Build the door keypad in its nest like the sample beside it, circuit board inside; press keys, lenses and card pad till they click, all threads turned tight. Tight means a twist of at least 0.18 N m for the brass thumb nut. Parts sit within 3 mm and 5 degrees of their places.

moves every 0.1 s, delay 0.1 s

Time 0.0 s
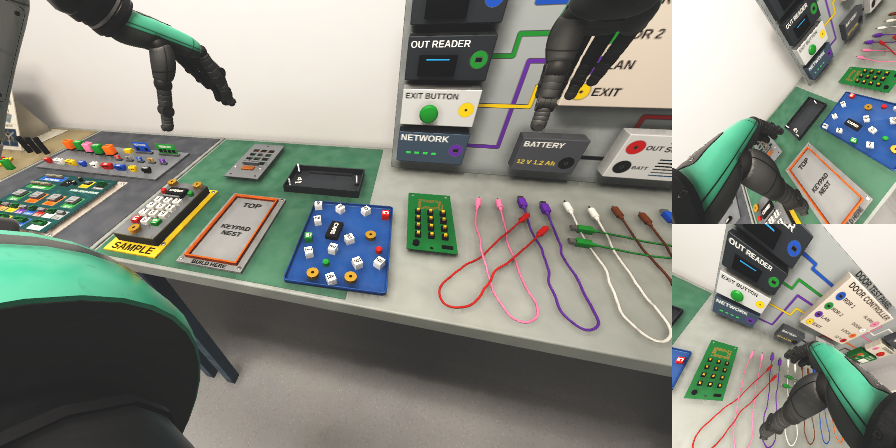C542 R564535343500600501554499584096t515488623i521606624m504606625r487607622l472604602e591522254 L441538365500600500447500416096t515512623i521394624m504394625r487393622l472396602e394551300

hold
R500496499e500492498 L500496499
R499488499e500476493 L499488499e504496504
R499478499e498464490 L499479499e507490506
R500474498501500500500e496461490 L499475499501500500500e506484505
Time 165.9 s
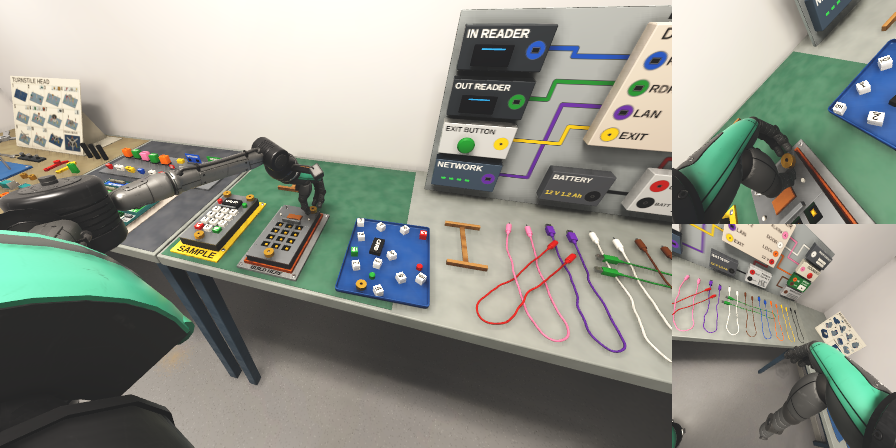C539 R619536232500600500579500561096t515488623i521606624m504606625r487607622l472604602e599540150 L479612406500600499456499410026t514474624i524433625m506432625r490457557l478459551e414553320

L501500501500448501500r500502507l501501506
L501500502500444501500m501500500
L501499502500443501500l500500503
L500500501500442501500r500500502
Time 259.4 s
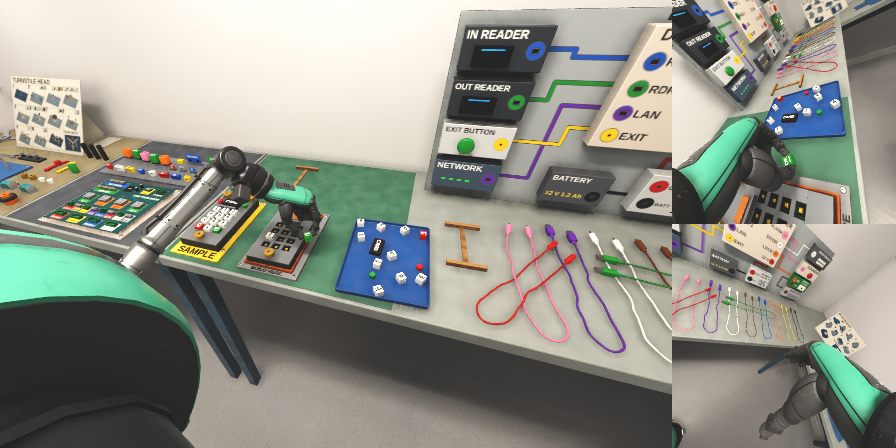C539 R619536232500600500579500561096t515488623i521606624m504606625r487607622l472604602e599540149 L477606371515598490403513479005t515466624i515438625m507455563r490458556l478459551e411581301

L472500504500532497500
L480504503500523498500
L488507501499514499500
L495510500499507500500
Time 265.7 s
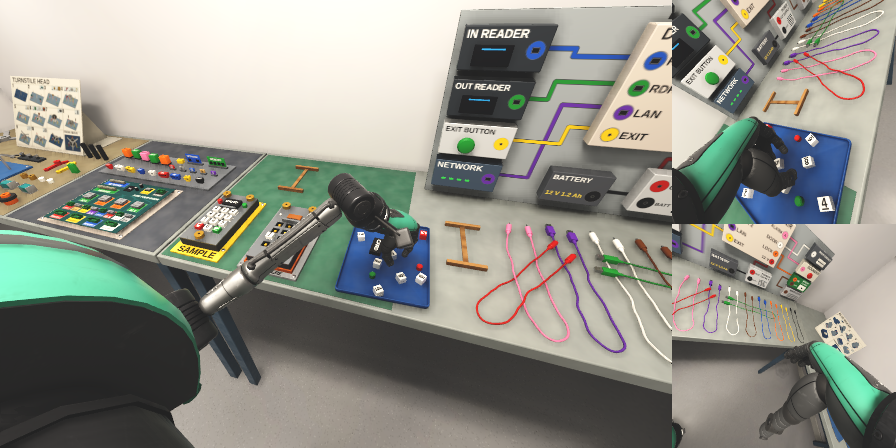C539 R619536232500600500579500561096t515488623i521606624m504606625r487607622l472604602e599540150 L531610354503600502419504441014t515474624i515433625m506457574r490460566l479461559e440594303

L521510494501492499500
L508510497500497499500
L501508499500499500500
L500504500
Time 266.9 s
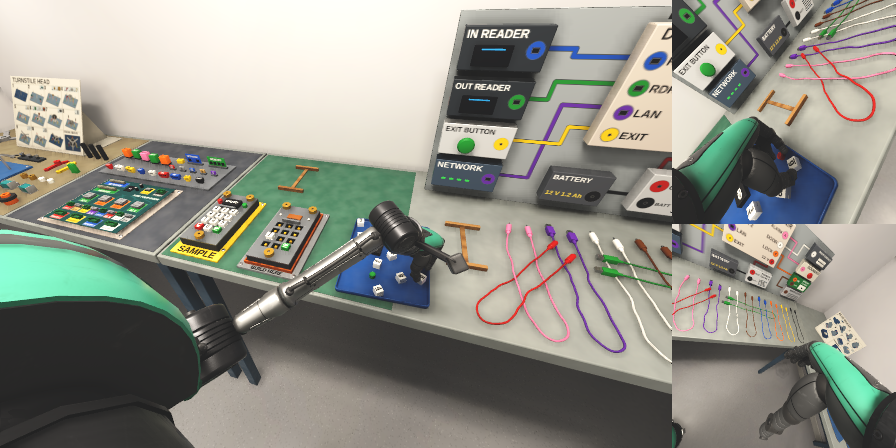C539 R619536232500600500579500561096t515488623i521606624m504606625r487607622l472604602e599540150 L542619351504600504429505430014t515474624i515433625m506457574r490460566l479461559e449598300

L500507500t500492500i500507500
Lt500496500i500505500
Lt500495499i500505499m500500499r500500499
Lt501491497i501509497m500500497r500500497l500500498
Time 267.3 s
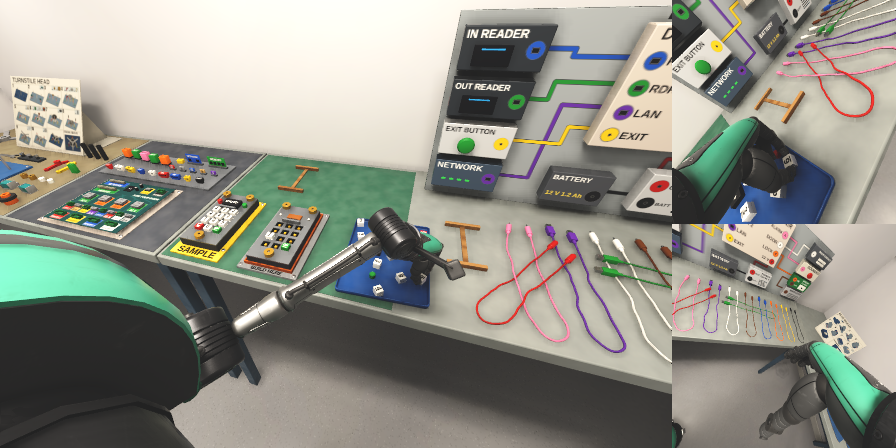C539 R619536232500600500579500561096t515488623i521606624m504606625r487607622l472604602e599540150 L542621351504600504428505430007t515469624i515437625m506457574r490460566l479461559e448599299

L500500500t501486496i502513496l501500497
L500498500m500500497r500500497
L500486500m500500497r500500497l501499497
L497472501500501500500m500500497
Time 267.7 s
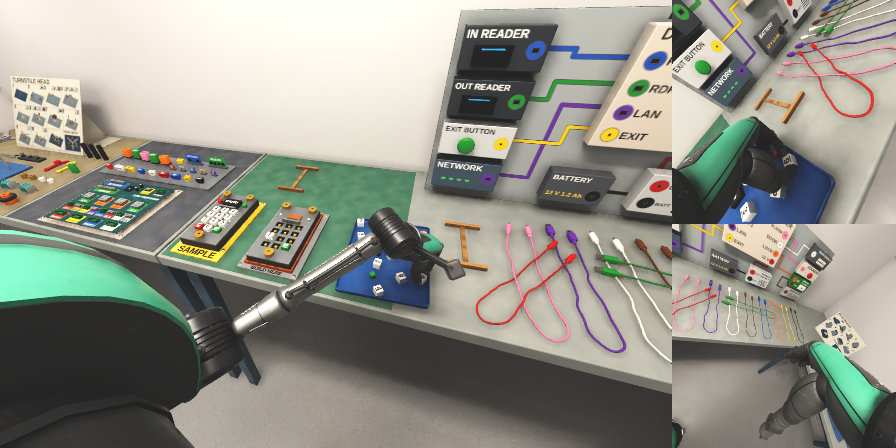C539 R619536232500600500579500561096t515488623i521606624m504606625r487607622l472604602e599540150 L542621351504600504428505431005t515467624i515439625m507456571r491460563l479461557e448599299

L484465507501506499500m500500497r500500497l500500498
L469466513502512499500m500500497r499500497l500500498
L454478520503519499500
L445492524503523498500m500500497r500499497l500499498
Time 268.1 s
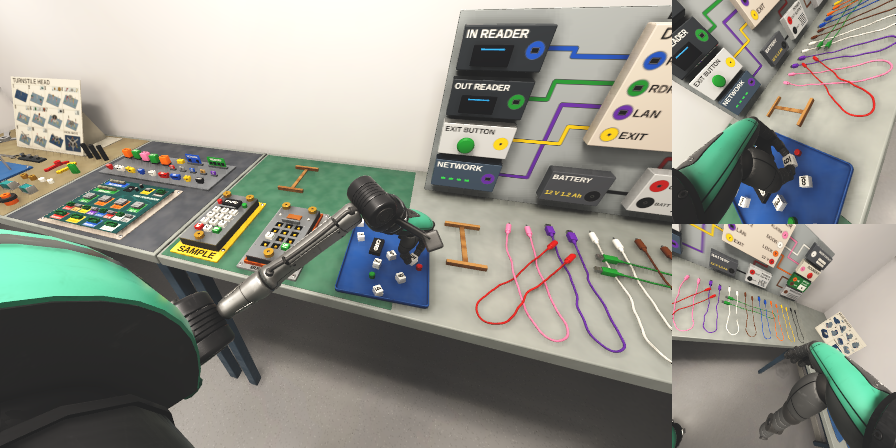C539 R619536232500600500579500561096t515488623i521606624m504606625r487607622l472604602e599540150 L533607354506600505421508440005t515467624i515439625m507456567r490460559l479460554e443595304

L441499526503524497500
L440500527504524497500m500500497l500499498e457482496
L441499527504525497500e467483497
L441499526504525498500m500499498r499499499l500499499e477484500
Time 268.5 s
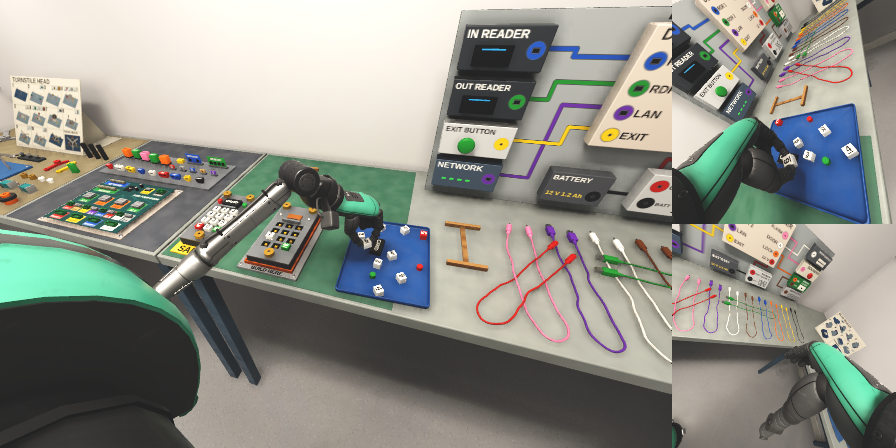C539 R619536232500600500579500561096t515488623i521606624m504606625r487607622l472604602e599540149 L509606366512599508405513472005t515467624i515439625m507456564r491459557l479459552e423587304

L441500527504525498500
L441500527504525498500
L443500526504524498500t502488496r500498499
L448500524504522498500
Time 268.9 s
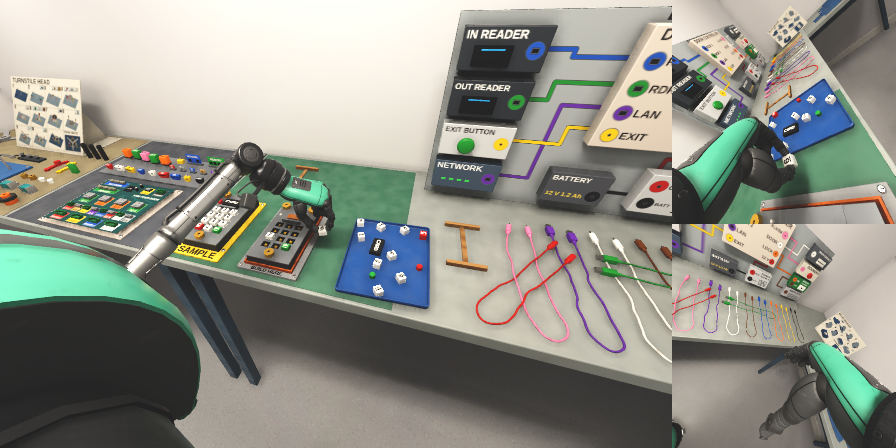C539 R619536232500600500579500561096t515488623i521606624m504606625r487607622l472604602e599540150 L487606375517598508402517504005t515467624i515439625m507455563r490458556l478458551e416581305

L460502518503517499500
L474504512502512500500
L486508506501507500500
L494510502500503501500
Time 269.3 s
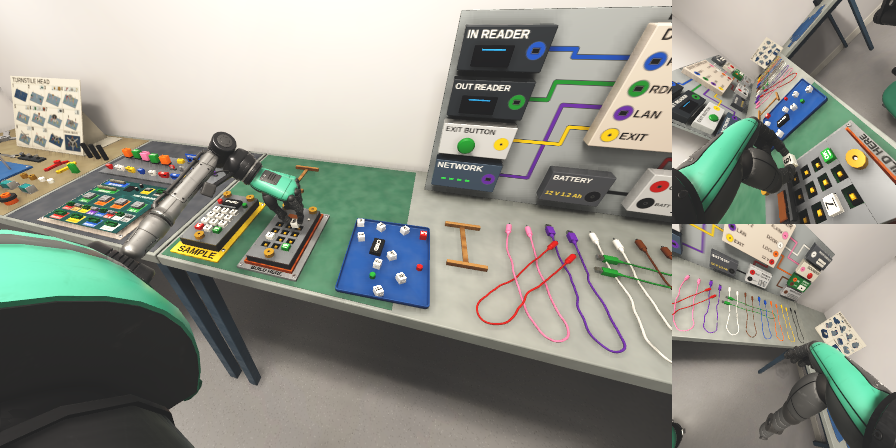C539 R619536232500600500579500561096t515488623i521606624m504606625r487607622l472604602e599540149 L469607383523597508407520530005t515467624i515439625m507455562r490457555l478458551e417575311

L499511500
L500509500
L500506500
L500504500500500500500
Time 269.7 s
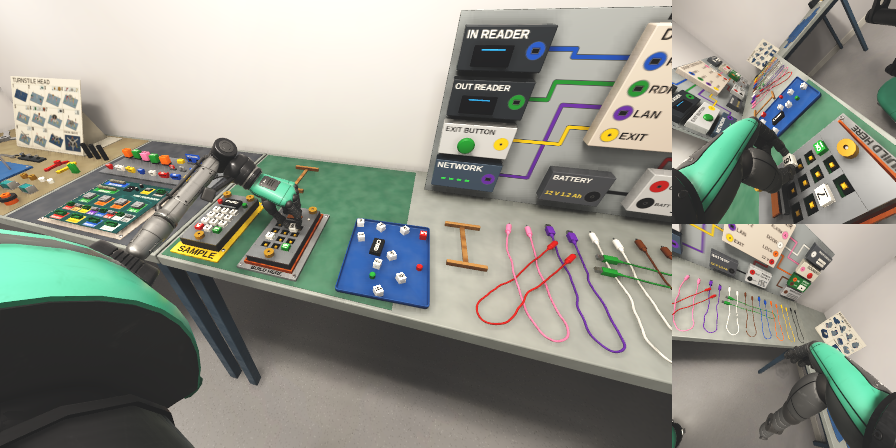C539 R619536232500600500579500561096t515488623i521606624m504606625r487607622l472604602e599540149 L468611384522597507407519532005t515467624i515439625m507455563r490457555l478458551e418576311

hold
L500501500
hold
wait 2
L500503500500500499500
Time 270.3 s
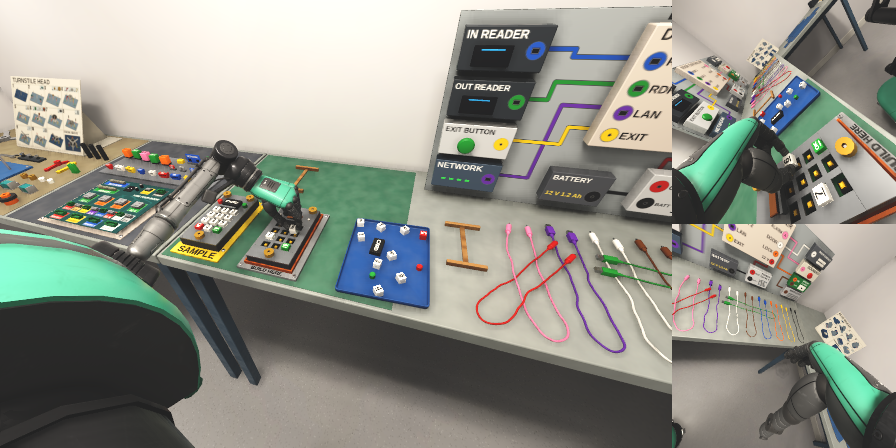C539 R619536232500600500579500561096t515488623i521606624m504606625r487607622l472604602e599540150 L468612384522597507407519532005t515467624i515439625m507455563r490457555l478458551e418576311

L500505500
L500506500500501499500
L500504500
L498502500
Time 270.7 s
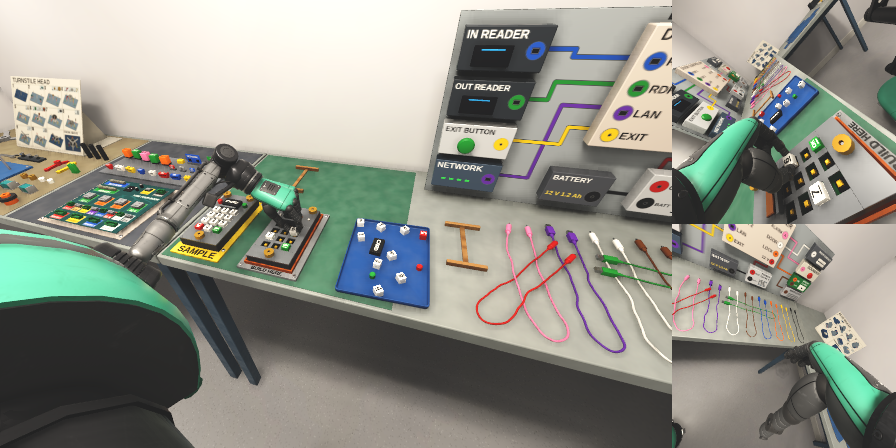C539 R619536232500600500579500561096t515488623i521606624m504606625r487607622l472604602e599540150 L468614384524597507408520532005t515467624i515439625m507455563r490457555l478458551e419577311

L497501499
L498501499499500501500
L500501500499500503500
L502501501497500507500
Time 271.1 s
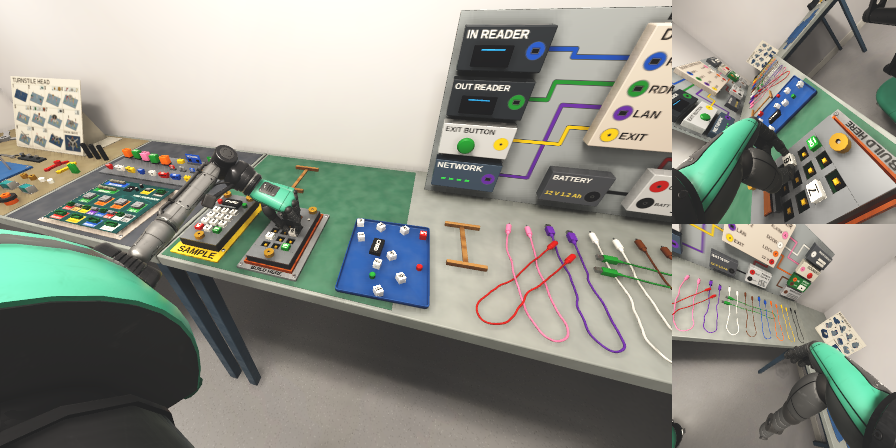C539 R619536232500600500579500561096t515488623i521606624m504606625r487607622l472604602e599540150 L467615383523597506407520532005t516467624i515439625m507455562r490457555l478458551e419577311

L504501502495500510500t500492498i501509497
L504500502495500510500t500497499i500503499
L503500502496500507500t500501500i500499500
L502499501t500501500i500499500
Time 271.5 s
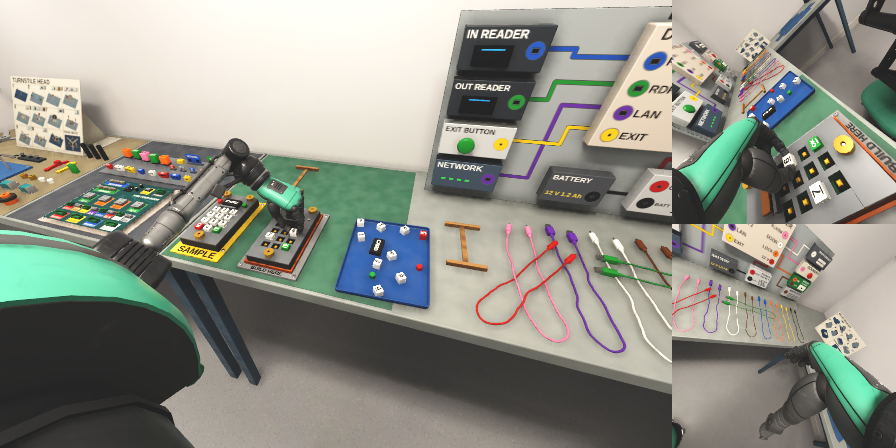C539 R619536232500600500579500561096t515488623i521606624m504606625r487607622l472604602e599540149 L468615384510599500406510531006t515468624i515438625m507455562r490457555l478458551e422574315

L501498500500500501500t500502500i500498500
L500496500t500502500i500498500
L499495500500500501500i500502500m499501512r500503511l501503509
L500493500500500505500i500504500
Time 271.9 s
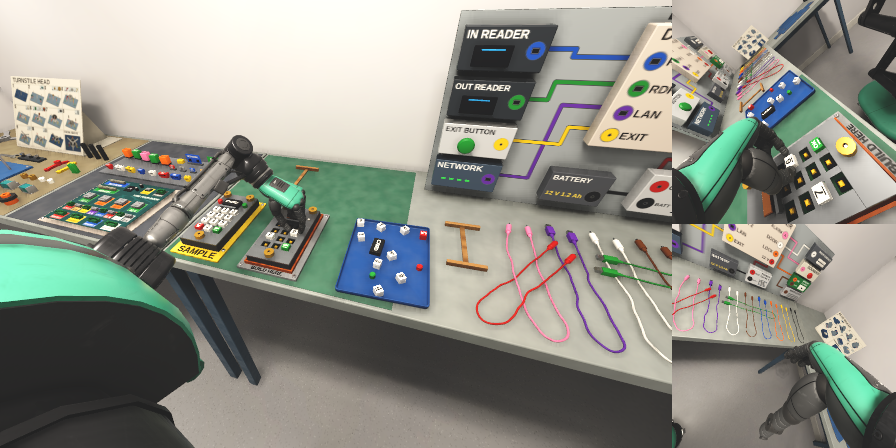C539 R619536232500600500579500561096t515488623i521606624m504606625r487607622l472604602e599540150 L469614384508600499405508531009t515470624i515436625m507455563r490457556l478458551e423574316

L501493500501500508500
L502495500501500506500t500501500i500504500
L501499500i501504500
L500501500500500501500i501504500
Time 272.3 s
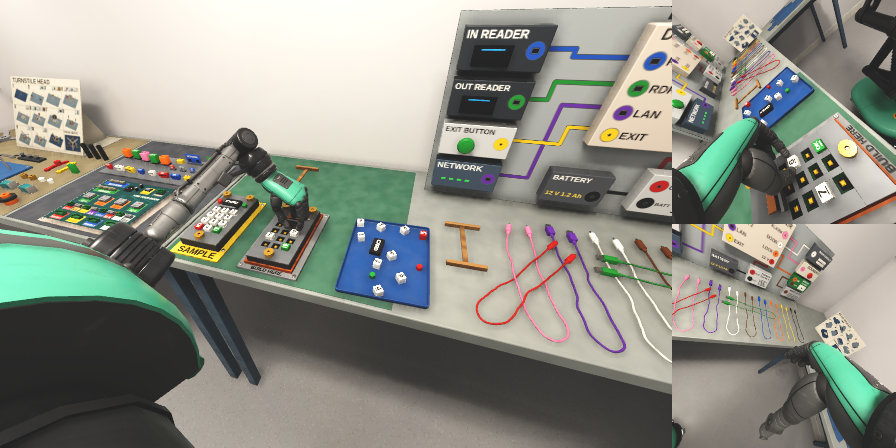C539 R619536232500600500579500561096t515488623i521606624m504606625r487607622l472604602e599540150 L469612384500600500405500531007t515471624i516440625m506456574r490460566l479461560e423572317

L500502500t500501500i500504500
L500503500i500504500
L500504500i500504500
L500505500t500501501i501505500
